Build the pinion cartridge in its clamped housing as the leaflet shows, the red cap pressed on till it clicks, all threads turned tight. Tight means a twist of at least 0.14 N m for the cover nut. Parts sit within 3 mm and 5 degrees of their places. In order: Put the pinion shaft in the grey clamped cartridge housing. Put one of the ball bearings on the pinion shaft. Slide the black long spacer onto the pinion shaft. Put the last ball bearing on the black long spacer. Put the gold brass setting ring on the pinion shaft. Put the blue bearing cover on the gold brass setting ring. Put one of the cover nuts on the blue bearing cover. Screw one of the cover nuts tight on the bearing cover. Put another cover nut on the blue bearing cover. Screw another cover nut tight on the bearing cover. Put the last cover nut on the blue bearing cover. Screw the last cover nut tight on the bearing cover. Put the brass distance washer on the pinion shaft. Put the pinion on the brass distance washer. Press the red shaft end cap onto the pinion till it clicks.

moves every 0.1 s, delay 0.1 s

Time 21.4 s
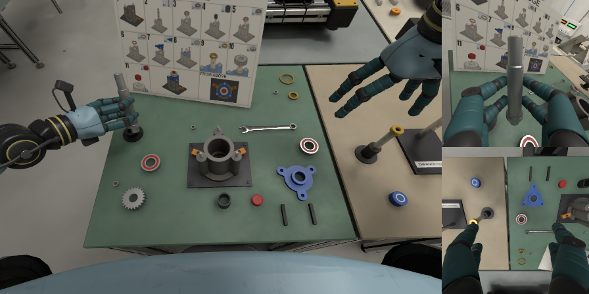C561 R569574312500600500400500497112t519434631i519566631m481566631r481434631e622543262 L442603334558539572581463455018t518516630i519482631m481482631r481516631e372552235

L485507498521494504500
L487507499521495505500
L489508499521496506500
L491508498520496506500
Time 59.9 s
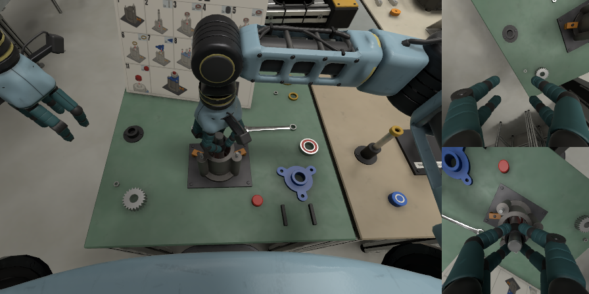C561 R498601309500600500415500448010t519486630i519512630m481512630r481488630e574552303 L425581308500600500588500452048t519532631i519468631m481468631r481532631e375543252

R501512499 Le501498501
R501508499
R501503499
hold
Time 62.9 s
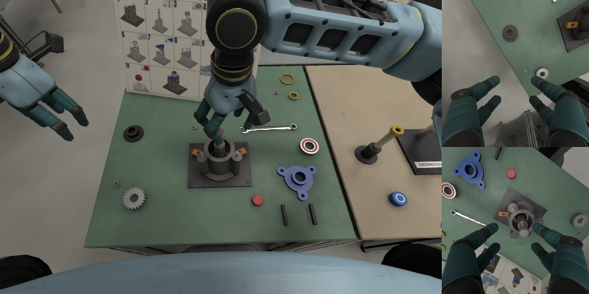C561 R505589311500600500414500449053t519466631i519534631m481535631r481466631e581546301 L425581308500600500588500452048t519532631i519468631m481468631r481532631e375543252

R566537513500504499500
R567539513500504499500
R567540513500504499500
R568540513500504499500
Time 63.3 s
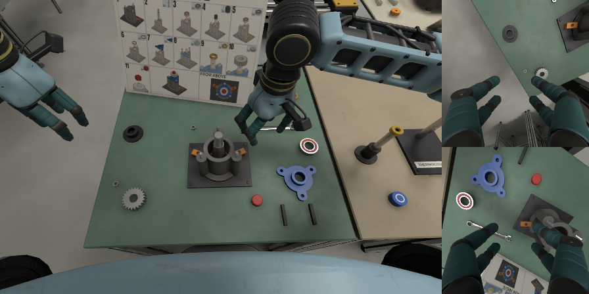C561 R523599315499600500412499452053t519466631i519534631m481535631r481466631e598552292 L425581308500600500588500452048t519532631i519468631m481468631r481532631e375543252

R567540513500504499500e539506460
R566539513500504499500
R562537512500504499500
R551530510
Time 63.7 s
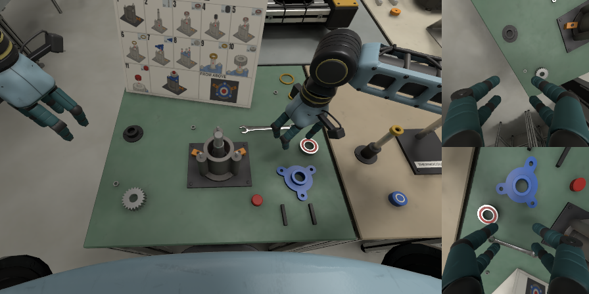C561 R545612320499600500410499456053t519466631i519534631m481535631r481466631e612555279 L425581308500600500588500452048t519532631i519468631m481468631r481532631e374543252

R537521507501502499500
R522512504
hold
hold
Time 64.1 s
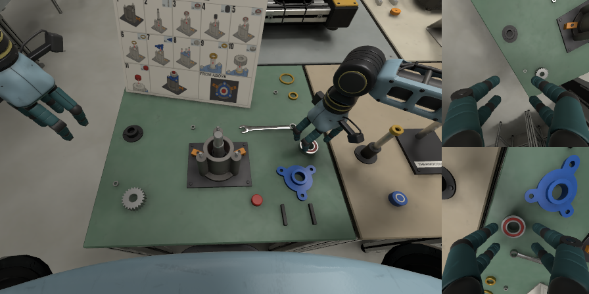C561 R561621323500600500409500459053t519466631i519534631m481535631r481466631e617556271 L425581308500600500588500452048t519532631i519468631m481468631r481532631e374543252

hold
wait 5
R499499499
hold
hold
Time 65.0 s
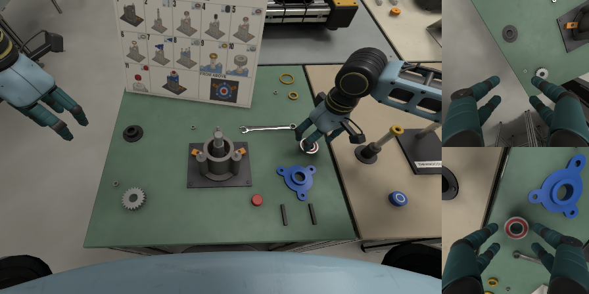C561 R562622323500600500409500459053t519466631i519534631m481535631r481466631e617556271 L425581308500600500588500452048t519532631i519468631m481468631r481532631e374543252

R499500499
hold
hold
hold
R500508498
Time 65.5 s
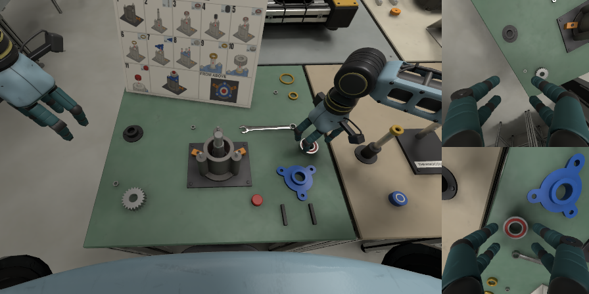C561 R562622323500600500409500459053t519466631i519534631m481535631r481466631e617556271 L425581308500600500588500452048t519532631i519468631m481468631r481532631e374543252

R499517497
R499523498
R499523498
R500516499
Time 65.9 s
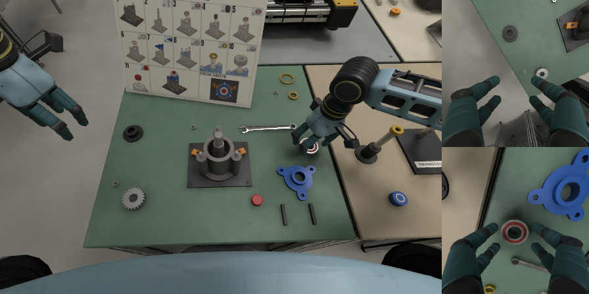C561 R562628323500600500409500459053t519466631i519534631m481535631r481466631e617557272 L425581308500600500588500452048t519532631i519468631m481468631r481532631e374543252

R500509498
hold
hold
hold
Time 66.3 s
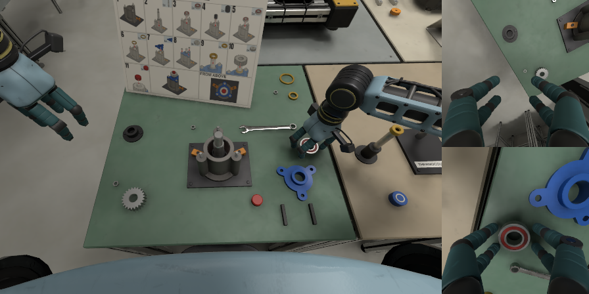C561 R562631323500600500409500459053t519466631i519534631m481535631r481466631e616559272 L425581308500600500588500452048t519532631i519468631m481468631r481532631e374543252

Rt500505500i500495500m500494500r500505500
Rm500490500
Rt500505500m500495500r500505500
Rt500505500i500495500m500495500r500505500
Rt500505500m500496500r500505500
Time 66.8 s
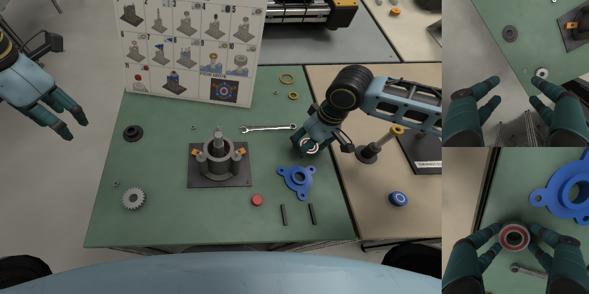C561 R562631323500600500409500459045t519470631i519531631m481530631r481469631e616559272 L425581308500600500588500452048t519532631i519468631m481468631r481532631e374543252

Rt499500500i500496500
Rt500502500
Rt500505498i500493498m500492498r500507498
Rt500508498i500491498m500490498r500510498
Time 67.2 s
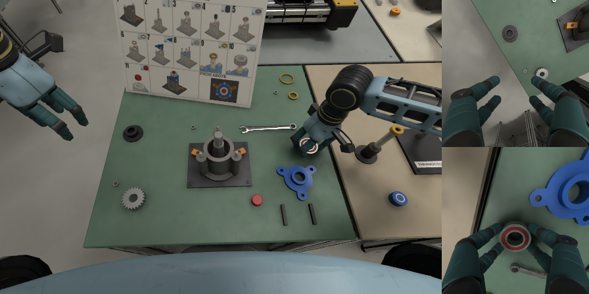C561 R562631323500600500409500459039t519472631i519527631m481527631r481473631e616559272 L425581308500600500588500452048t519532631i519468631m481468631r481532631e374543252

Rt500506498i500493498m500493498r500508498
Ri500493499m500493498
Rm500492498
R500497500
R500487499i500492498r500508498
R500476499m500491498
